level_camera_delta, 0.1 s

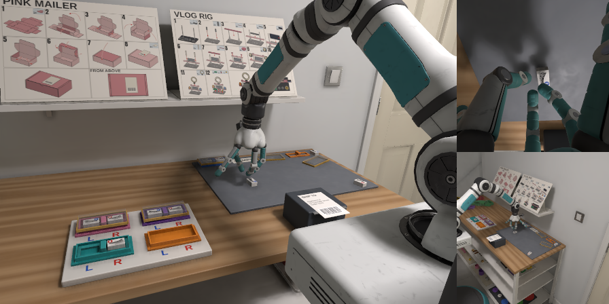R 78 392 920, -3 100 3, 81 4 -58, 17, tips 0 -17 146, 113 -37 129, 9 13 146, -10 13 146, -111 -36 131. Base. Camera 453, 1 34 94, 100 -4 0

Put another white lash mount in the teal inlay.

R507500501500462498521t500489500i500500501m507510500r493510500l498499499 B500500500
